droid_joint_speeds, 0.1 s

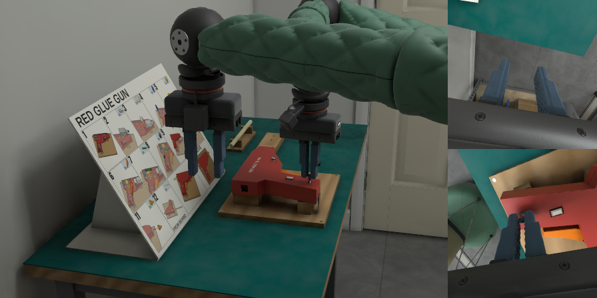R joints 105 14 -93 109 -76 86 -162, 599 162 99, 0 0 -100, 97 -25 0, 8. L joints 135 57 -126 98 -67 90 117, 757 429 213, 0 0 -100, -99 13 0, 32. Torso joints 447. Base. Camera 574 1326 594, 16 -92 -36, -99 -16 -3

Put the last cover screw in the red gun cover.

[-0.01, 0.00, -0.01, 0.01, -0.02, -0.01, 0.00, 1.00, 0.00, 0.00, 0.00, 0.00, 0.00, 0.00, 0.00, 0.71, -0.001, 0.000, 0.000, 0.00]
